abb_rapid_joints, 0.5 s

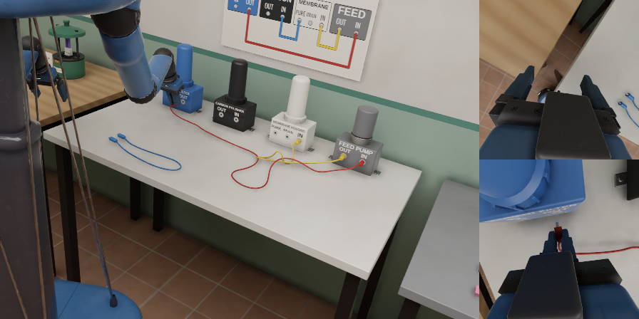R joints -2 34 64 -10 -77 26, 715 -233 855, 36 -16 -92, -41 -91 0, 13. L joints -5 -1 125 0 -98 4, 489 179 909, 42 -4 -90, -2 -100 3, 94. Torso joints 666. Base. Camera -1056 -620 1593, 88 5 -48, 11 -99 10
T_ROB_R: MoveAbsJ [-1.8,34.5,63.7,-10.0,-77.5,26.2], vmax, fine, tool0;
T_ROB_R: g_MoveTo 13.4;
T_ROB_L: MoveAbsJ [-5.1,-1.1,124.5,-0.1,-98.2,4.1], vmax, fine, tool0;
T_ROB_L: g_MoveTo 94.0;
Set_torso [666.2];
Set_base [0.0,0.0,0.0];

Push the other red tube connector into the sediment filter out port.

T_ROB_R: MoveAbsJ [-0.9,36.7,59.5,-9.7,-75.4,25.6], vmax, fine, tool0;
T_ROB_R: g_MoveTo 0.3;
Set_base [0.0,0.1,0.0];
